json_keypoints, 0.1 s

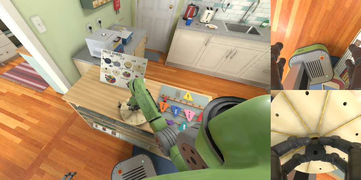R 452 -139 917, -1 0 -100, 0 -100 0, 11, tips 19 -16 128, 18 11 129, -18 13 129, -18 -15 129. L 164 426 684, 0 0 -100, 95 -30 0, 126, tips 18 74 147, 18 -74 147, -18 -74 147, -18 74 147. Base. Head -20 52. Camera 103 9 1611, 58 -23 -79, -34 -94 2
{"right": {"points": [452.8, -138.6, 1037.2, 452.2, -123.3, 917.2, 452.1, -154.1, 917.2], "thumb": [19.0, -15.6, 128.2], "index": [18.4, 11.2, 129.1], "middle": [-18.4, 13.3, 129.3], "ring": [-18.4, -14.7, 129.3]}, "left": {"points": [163.9, 426.1, 803.7, 234.0, 404.0, 684.0, 94.8, 448.5, 683.4], "thumb": [18.4, 74.0, 146.6], "index": [18.4, -74.1, 146.5], "middle": [-18.4, -74.0, 146.6], "ring": [-18.4, 74.1, 146.5]}, "base": [0.0, 0.0, 0.000], "head": [-0.348, 0.910]}

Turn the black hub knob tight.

{"right": {"points": [452.8, -138.3, 1039.3, 457.0, -129.4, 919.3, 447.5, -147.0, 919.3], "thumb": [18.7, -4.4, 121.7], "index": [18.4, -8.8, 114.2], "middle": [-18.4, -8.8, 114.3], "ring": [-18.4, 8.3, 114.3]}, "left": {"points": [163.6, 426.2, 803.6, 233.7, 404.0, 683.9, 94.5, 448.6, 683.4]}, "base": [0.0, 0.1, 0.000]}
